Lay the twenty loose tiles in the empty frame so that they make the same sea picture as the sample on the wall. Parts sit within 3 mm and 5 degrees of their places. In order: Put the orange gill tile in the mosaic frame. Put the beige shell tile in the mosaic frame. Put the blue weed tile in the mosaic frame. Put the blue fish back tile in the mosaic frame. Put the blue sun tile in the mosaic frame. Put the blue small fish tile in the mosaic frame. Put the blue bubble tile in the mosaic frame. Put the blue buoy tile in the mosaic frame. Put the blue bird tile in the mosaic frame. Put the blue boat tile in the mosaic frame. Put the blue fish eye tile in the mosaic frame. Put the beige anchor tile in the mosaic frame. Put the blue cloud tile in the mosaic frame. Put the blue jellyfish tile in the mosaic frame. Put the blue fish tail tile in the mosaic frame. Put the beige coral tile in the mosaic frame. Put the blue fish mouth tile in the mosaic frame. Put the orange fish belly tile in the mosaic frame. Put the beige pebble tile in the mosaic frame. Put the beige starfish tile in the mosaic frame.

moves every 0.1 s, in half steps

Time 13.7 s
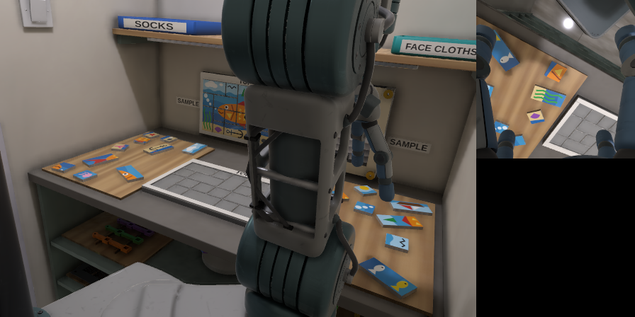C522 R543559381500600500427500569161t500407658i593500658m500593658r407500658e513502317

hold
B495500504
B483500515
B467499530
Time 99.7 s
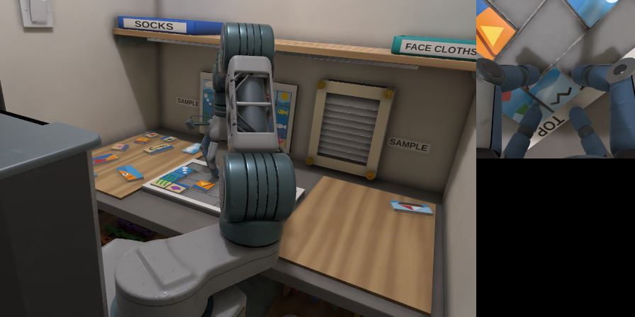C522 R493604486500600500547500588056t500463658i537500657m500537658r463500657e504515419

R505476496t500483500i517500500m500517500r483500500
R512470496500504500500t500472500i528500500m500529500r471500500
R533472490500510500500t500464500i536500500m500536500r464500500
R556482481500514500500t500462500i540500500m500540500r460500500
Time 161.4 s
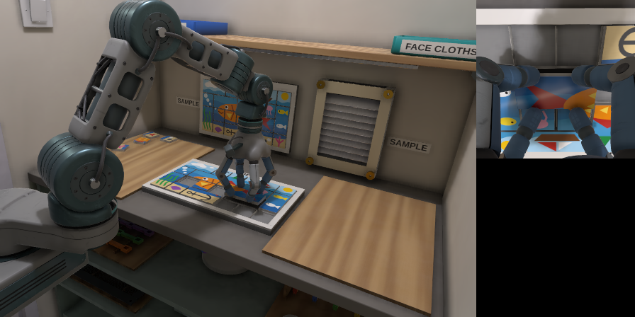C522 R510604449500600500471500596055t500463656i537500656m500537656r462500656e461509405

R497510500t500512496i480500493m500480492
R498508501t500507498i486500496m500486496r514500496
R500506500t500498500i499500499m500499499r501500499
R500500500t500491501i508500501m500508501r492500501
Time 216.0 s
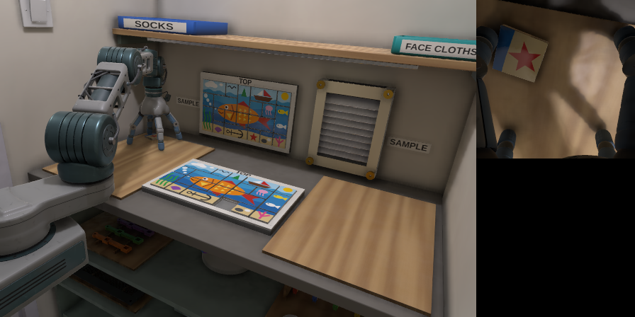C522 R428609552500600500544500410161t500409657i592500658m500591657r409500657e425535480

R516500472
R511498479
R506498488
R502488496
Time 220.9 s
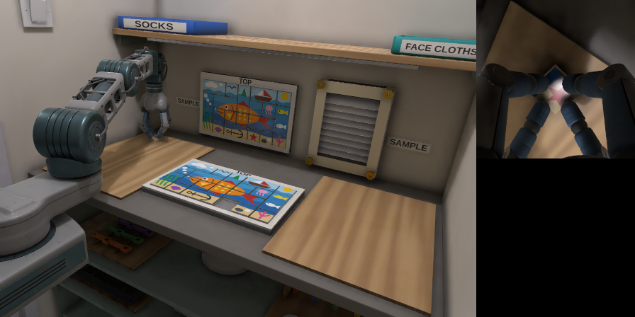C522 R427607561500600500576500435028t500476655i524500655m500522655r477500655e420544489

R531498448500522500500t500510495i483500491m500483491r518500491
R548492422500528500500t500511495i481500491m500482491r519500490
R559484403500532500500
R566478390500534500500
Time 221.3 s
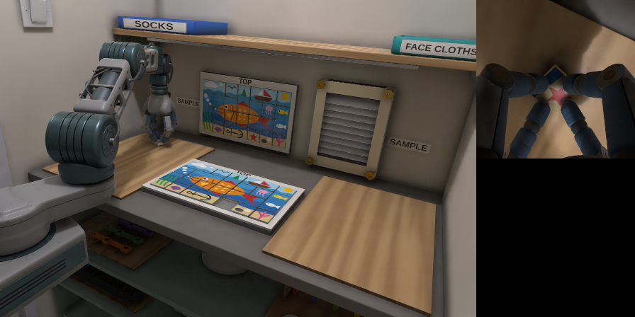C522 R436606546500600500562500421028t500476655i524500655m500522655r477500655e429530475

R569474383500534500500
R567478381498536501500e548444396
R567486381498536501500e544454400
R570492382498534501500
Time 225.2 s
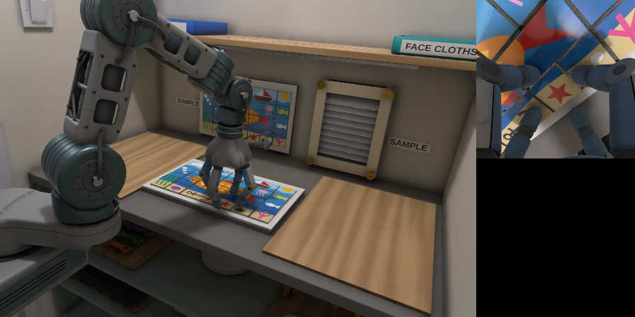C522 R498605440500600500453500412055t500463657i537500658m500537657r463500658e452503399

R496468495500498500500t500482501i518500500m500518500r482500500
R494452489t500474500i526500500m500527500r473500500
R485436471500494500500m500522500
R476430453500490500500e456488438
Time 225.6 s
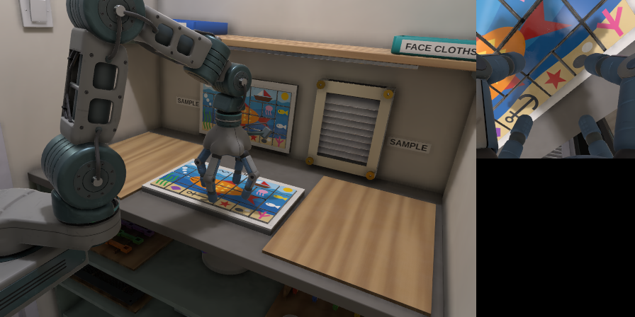C522 R497596438500600500455500411101t500440658i559500658m500559658r441500658e447501394

R464424434500486500500t500496500
R458426424500484503500
R460436430500484503500
R469450441498488501500
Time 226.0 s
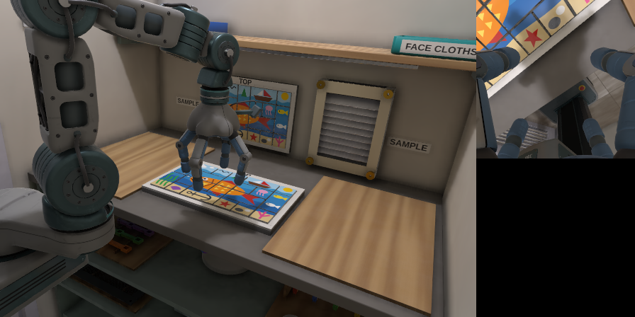C522 R489581423500600501465501406110t500436657i564500658m500564658r436500658e434500378

R480468462498492501500
R490484480
hold
R499500498
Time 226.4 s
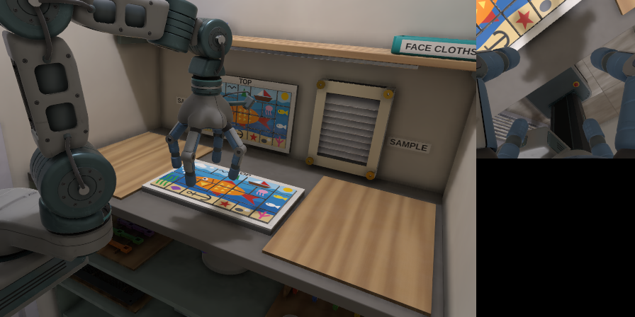C522 R487576418500600500468500405110t500436658i564500658m500564658r436500658e430500374

hold
R500500500
hold
hold
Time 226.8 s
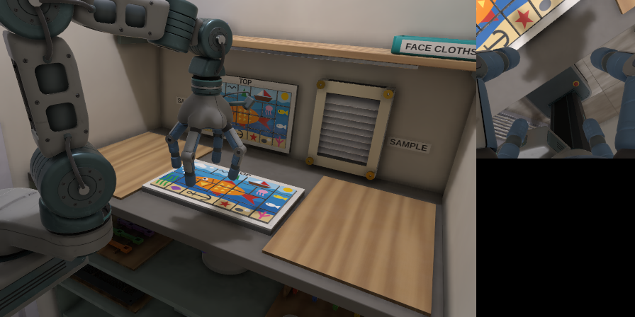C522 R486576418500600500468500405110t500436658i564500658m500564658r436500658e430500374

hold
hold
hold
hold
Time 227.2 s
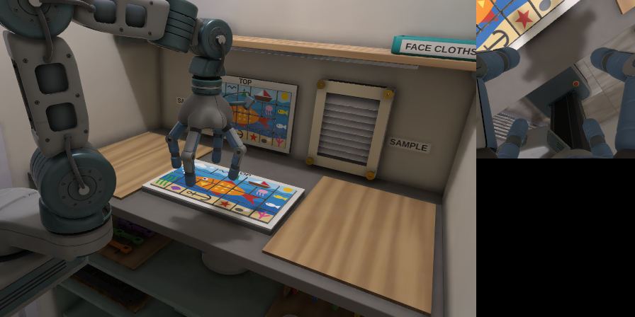C522 R486576418500600500468500405110t500436658i564500658m500564658r436500658e430500374

done
